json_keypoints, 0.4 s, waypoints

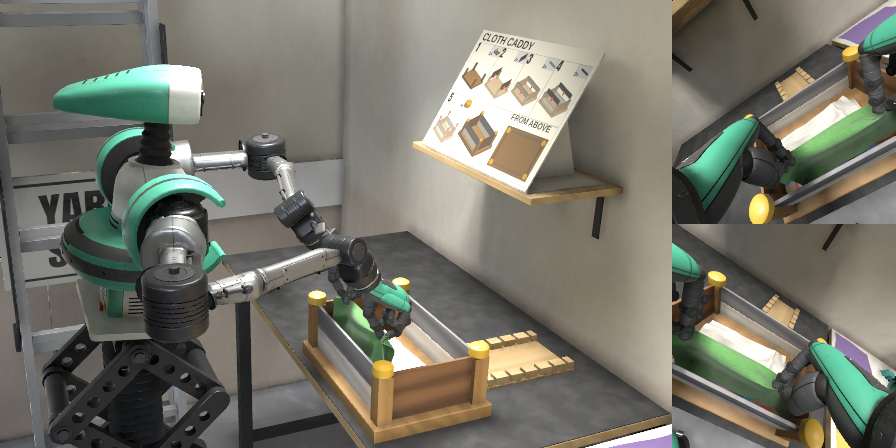R 387 -361 965, -3 13 -99, 100 -1 -3, 0, tips 11 42 120, 23 43 123, 5 56 121, -10 43 56, -22 42 51. L 387 -198 965, -2 -12 -99, -100 1 2, 0, tips 11 -46 120, 22 -42 122, 6 -60 123, -10 -44 56, -22 -42 51. Base. Camera -222 -1565 1660, 37 87 -34, 92 -39 2
{"right": {"points": [390.8, -376.0, 1083.8, 377.1, -360.8, 965.1, 397.1, -360.9, 964.5], "thumb": [11.4, 42.4, 120.1], "index": [22.6, 43.2, 123.2], "middle": [4.8, 56.4, 120.8], "ring": [-10.5, 43.2, 55.6], "little": [-22.0, 41.6, 51.0]}, "left": {"points": [388.8, -183.9, 1083.8, 376.7, -198.2, 964.8, 396.7, -198.3, 964.5], "thumb": [11.5, -46.0, 119.7], "index": [21.7, -41.5, 122.4], "middle": [6.1, -59.6, 122.6], "ring": [-9.9, -43.8, 56.2], "little": [-21.5, -41.9, 50.9]}, "base": [0.0, 0.0, 0.000]}

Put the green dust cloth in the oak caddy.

{"right": {"points": [451.6, -376.3, 1034.4, 435.0, -361.2, 916.1, 455.0, -361.3, 915.0], "thumb": [19.5, 66.1, 106.7], "index": [15.9, 27.9, 114.8], "middle": [5.0, 48.3, 117.0], "ring": [-10.7, 43.6, 55.3], "little": [-21.3, 40.8, 51.3]}, "left": {"points": [448.3, -183.4, 1035.6, 433.6, -198.0, 917.0, 453.6, -198.2, 916.2], "thumb": [16.1, -49.7, 118.4], "index": [20.6, -38.0, 121.1], "middle": [6.1, -58.0, 121.8], "ring": [-9.9, -43.7, 56.0], "little": [-21.2, -41.9, 51.2]}, "base": [-0.1, -0.1, 0.000]}
